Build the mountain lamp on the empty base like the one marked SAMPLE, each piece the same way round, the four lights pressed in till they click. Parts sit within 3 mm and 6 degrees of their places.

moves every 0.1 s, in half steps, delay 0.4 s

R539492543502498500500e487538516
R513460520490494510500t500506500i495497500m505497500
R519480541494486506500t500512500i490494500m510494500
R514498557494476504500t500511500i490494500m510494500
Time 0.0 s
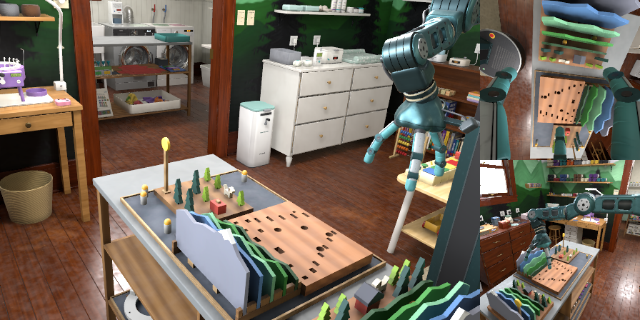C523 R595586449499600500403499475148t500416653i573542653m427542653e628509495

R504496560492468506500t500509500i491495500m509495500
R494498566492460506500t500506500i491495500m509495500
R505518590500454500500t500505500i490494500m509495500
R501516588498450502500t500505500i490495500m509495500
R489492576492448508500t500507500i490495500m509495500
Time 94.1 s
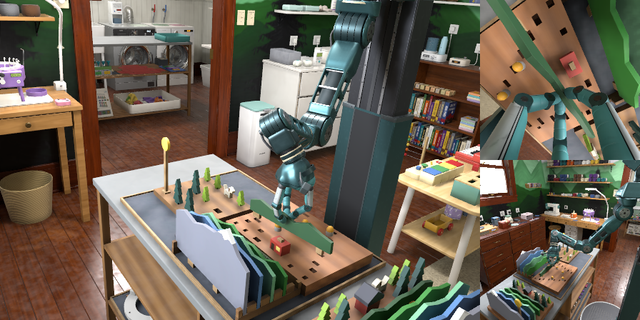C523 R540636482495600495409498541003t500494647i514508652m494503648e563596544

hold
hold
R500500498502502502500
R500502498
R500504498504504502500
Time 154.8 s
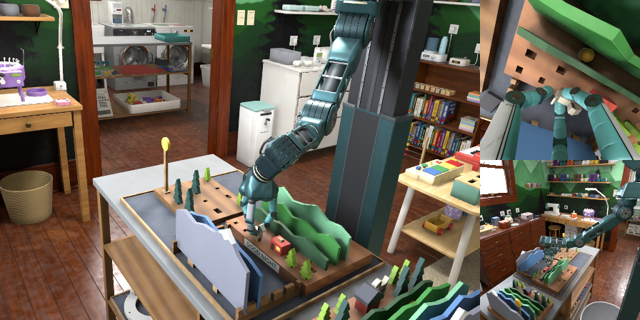C523 R520644481500600499557499418016t500478653i511506654m488507654e560580526

R500508500
hold
hold
Rt500499500i505503501m494503501
Ri510505500m490505500
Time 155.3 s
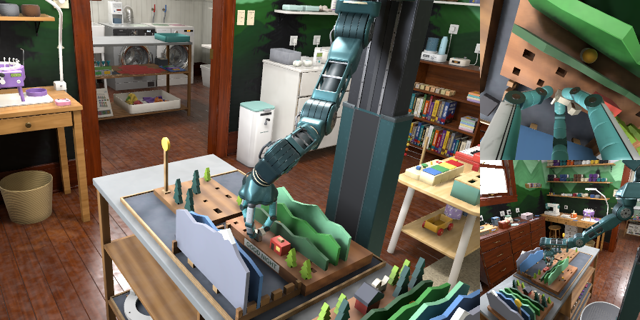C523 R520646481500600499557499418016t500478653i511506654m488507654e560580525

Ri509505499m491505499
Ri509505499m491505499
Ri504502499m497502499
Ri501500500m500500499
Ri499499500
hold
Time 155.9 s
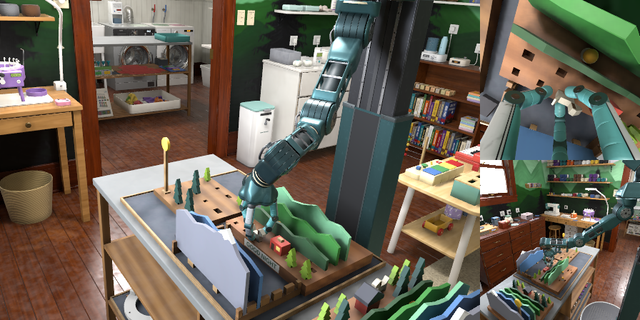C523 R519647481500600499557499418028t500477653i519511654m480511654e560580525

hold
R500484500t500501500i499499499m502499500
R500470500
R496468504500498500500
R488472506500494498500
R476476511498488498500
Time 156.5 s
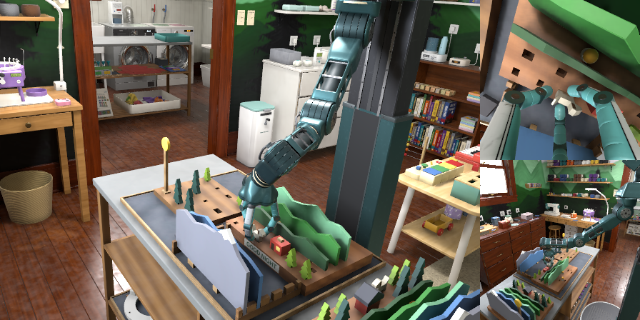C523 R519646481500600498557499418030t500477653i520512653m479512653e560580525

R465478517496482498500
R453480526496474496500
R443480534494466496500
R433478542492458496500
R426480550490452496500
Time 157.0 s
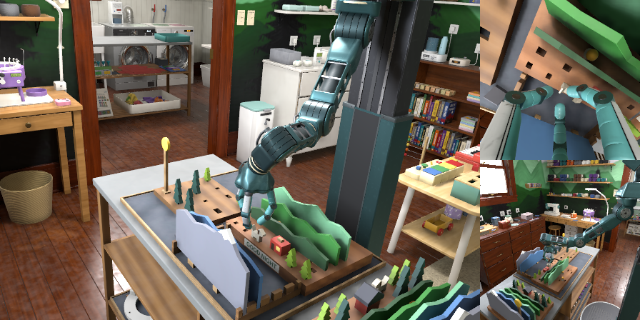C523 R515638483501600497564497423028t500478653i519511652m481511653e558582528

R422478553488450498500
R422480555488448500500
R424480553488448502500
R430484554488450502500
R440486548490456504500
